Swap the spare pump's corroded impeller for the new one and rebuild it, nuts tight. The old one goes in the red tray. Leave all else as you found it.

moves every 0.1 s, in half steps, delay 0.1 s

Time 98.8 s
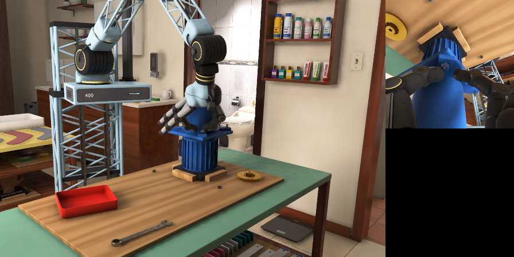C512 R501564543493594533402500481015t500478659i530625657m500517660r470624657e450428593

R537500493t500502500
R522500476t500500501
R512500466t500499501
R513502463m500498499
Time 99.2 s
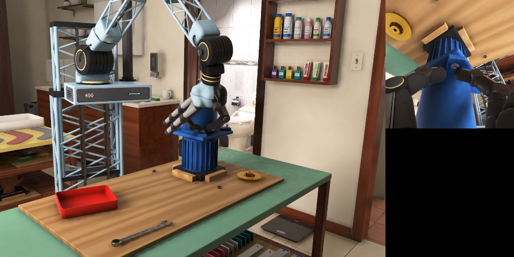C512 R506564543493594534402499481014t500482658i530625657m500519661r470624657e453431593

R492504473t500499500m500495498
R468502487m500493497
R463498507
R478498524m500499500
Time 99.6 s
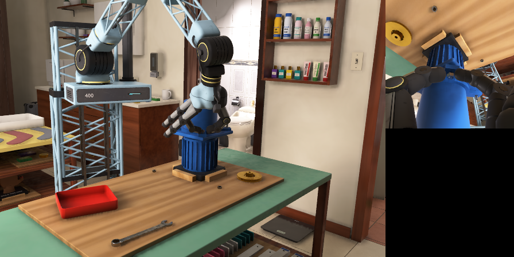C512 R504564537493594534402499481013t500481658i530625657m500517660r470624657e452433590

R483502538
R479500536t500505498e484476512
R483494528m500501500e486480511
R498488517t500505498
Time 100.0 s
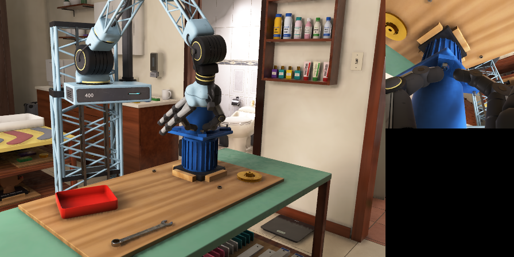C512 R501564543493594533402500481014t500478659i530625657m500516660r470624657e450428593

R504490509t500502499m500501500
Rt500500501
R498500501t500499501
hold
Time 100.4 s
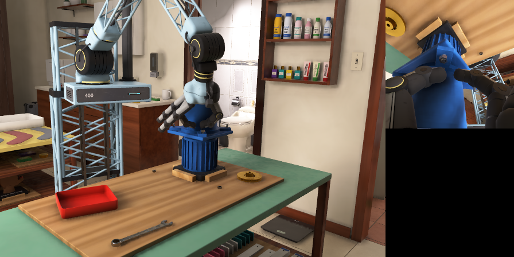C512 R501562545493594533402499481011t500482657i530625657m500517660r470624657e449426594

R501500502500498500500t500497500m500502500
R504500495497492500500t500494500m500505500
R506500491493484498500
R510500490489474496500
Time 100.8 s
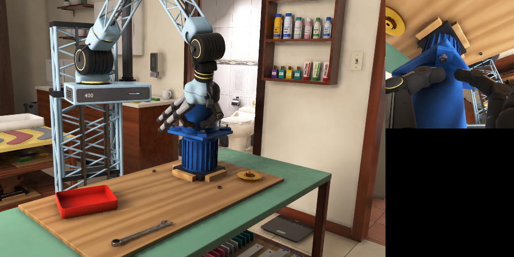C512 R501562545492594533402499479015t500480658i530625657m500519660r470624657e449426594

R512500489486466495500
R511502484485468494500
R509506486487476492500
R504508489488486494500
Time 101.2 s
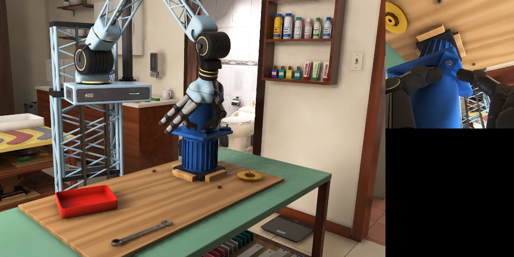C512 R503562542490597523409500459022t500476658i530625657m500522660r470624657e450425597

R505508494490494497500
R503506498
R502502499499500498500
R499500498
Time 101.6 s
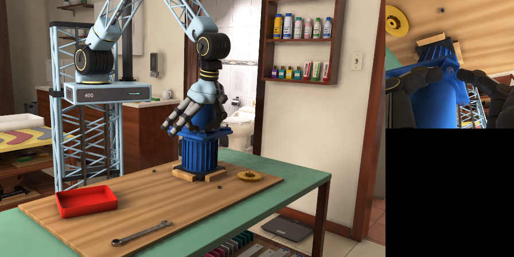C512 R504564540491598516412500453022t500476658i530625657m500522660r470624657e450424598

hold
Rt500503500m500498500
Rt500507500m500495500
Rt500506500
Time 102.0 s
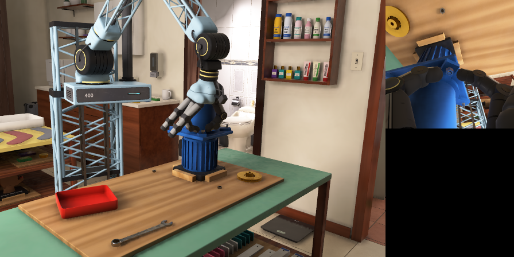C512 R504564540492598516412501453022t500476658i530625657m500522660r470624657e450424598

Rm500495500
Rt500503500m500495500
Rm500495500
Rt500503500m500495500
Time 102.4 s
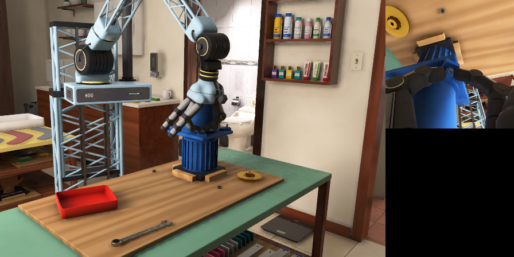C512 R504564540492598516412501453011t500482658i530625657m500516660r470624657e450424598

Rt500500499m500498499
Rt500502498i500496504m500494497r500497503
Rt500505496i500493506m500490494r500493506
Rt500503498i500493506m500495497
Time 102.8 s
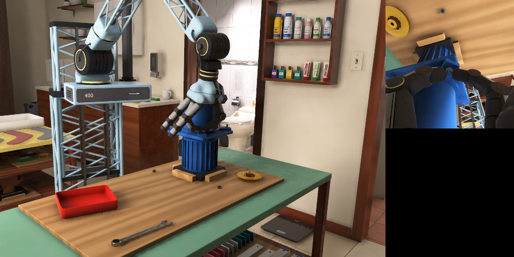C512 R504564540492598516412501453008t500482658i530624657m500514660r470624657e450424598

R500500500500490500500t500503499i500493505m500496498r500494505
R500500500500482500500i500494504r500496503
R500498500500478500500t500503499i500494505m500495498r500496503
R500498500500480500500t500504498i500493505m500494497
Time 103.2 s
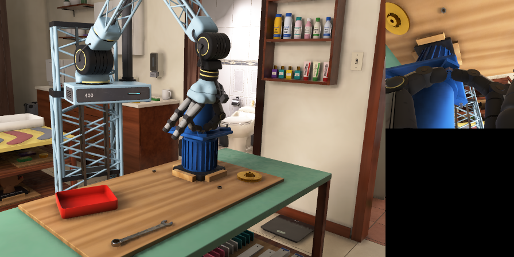C512 R504564540491598516415501447006t500483657i530615664m500512659r470617664e450424598

R500498500500484500500i500493504m500493497r500496503
R500498500500490500500t500505498i500498501m500492496r500495503
R500496500i500497502m500491496r500495503
R500494500500498500500t500506497i500495503r500495503
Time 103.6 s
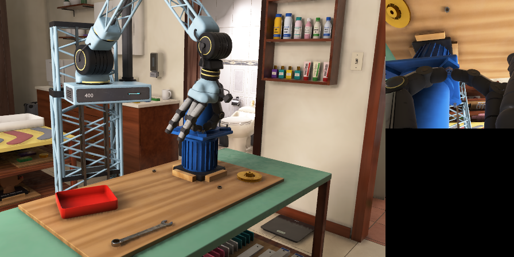C512 R504563540489598514422501438006t500483657i530608669m500512660r470612667e450424598

R500494500t500507497m500489495r500494504
R500492500t500508496i500495503m500489494r500493504
R500488500i500494503m500488493r500493504
R500484500
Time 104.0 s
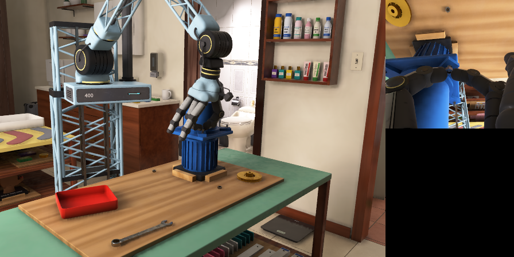C512 R504562540489598514422501437005t500484658i530603672m500512660r470605671e449424598

R500482500i500495502m500487493r500495503
R500482500i500495502r500495502
R500486500
R500490500
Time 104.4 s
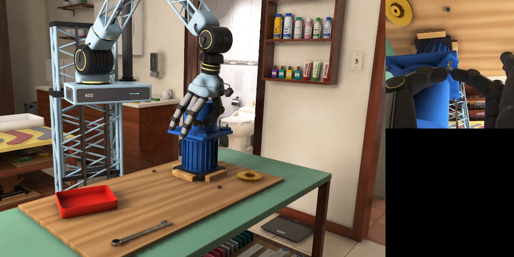C512 R504559540489598514422501437005t500484658i530597675m500512660r470599675e448422599

Rr500497501
hold
hold
R524514479497512502500t500507496i500499501m500489494
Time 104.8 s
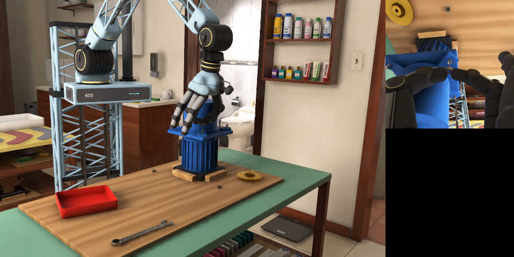C512 R504558540489598514422501437005t500484658i530595676m500512660r470595676e448422599

R548530457495526504500t500506497m500491495
R559548446496532505500t500505497m500492495
R555558447496530505500m500493496
R547568453495530504500t500505498
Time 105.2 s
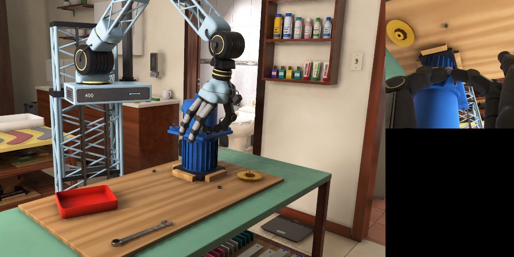C512 R514564531488598514413497451005t500483658i530595677m500512660r470595676e455431596

R545580459495530504500t500504498m500494497
R538588464495530504500
R533592468495530504500i500501499r500501500
R530592470495530504500
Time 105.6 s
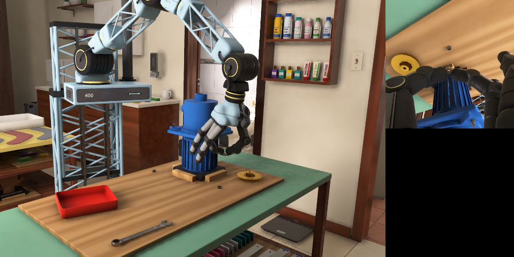C512 R522581523488598514404492471005t500483658i530595677m500512660r470595676e466449589

R530590473496528505500i500502499r500502499
R526578478497524502500i500503499m500495497r500502499
R521566482497520502500
R513552488498514501500i500502499r500502499
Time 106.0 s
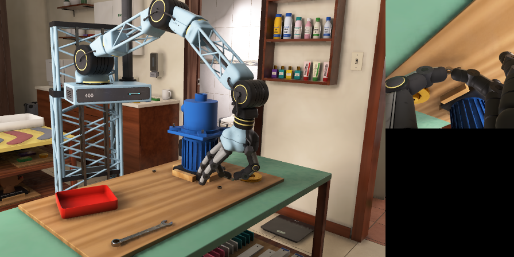C512 R528599518487598515401488490005t500483658i530597675m500512660r470597675e474468584

R508542491498508501500r500502499
R504528495i500501499
R502516499r500502499
hold
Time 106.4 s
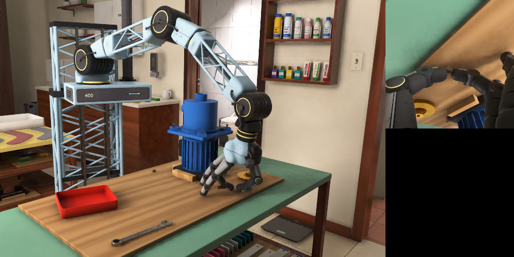C512 R530606516487598515401487496005t500483658i530598675m500512660r470598675e476477582

R500504500
hold
hold
R497498500t500502499m500497499
Rt500499500m500499500
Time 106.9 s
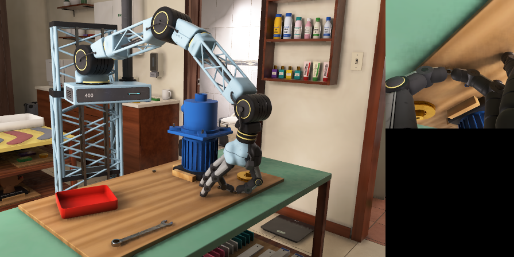C512 R530607516487598515401487496005t500483658i530599674m500512660r470599674e477478582

R500496500m500501500
R500494500
R500484500t500498500i500502499m500502500r500502499
R497468502499498498500t500496500i500512493m500506500r500512493
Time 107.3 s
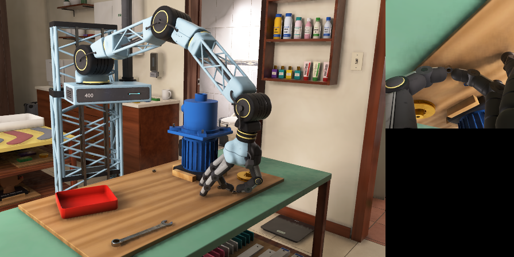C512 R530606516487598515401487495006t500483658i530599674m500513660r470599674e476477582

R491442514499490498500t500497500i500519489r500518489e485438514
R483418528498482497500i500519487r500519488
R477402537496476495500i500514490r500513490
R472396543496472495500i500506494r500508493
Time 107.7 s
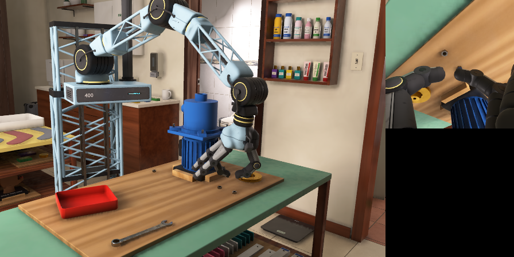C512 R528593520488599512401490487015t500480658i530618663m500518660r470618663e474465585

R471396544495470496500i500505496r500504496
R469396543496470495500i500505496
R471396544496470495500r500508493
R471396544496470495500r500505496
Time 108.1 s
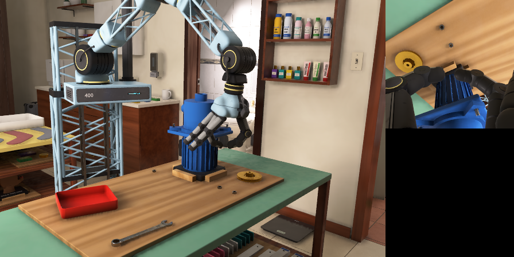C512 R522572529490599506406493467015t500480658i530622659m500518660r470619662e466441596

R471398549498470497500r500505496
R470400550499472496500
R469404553499472496500
R469406555499472496500
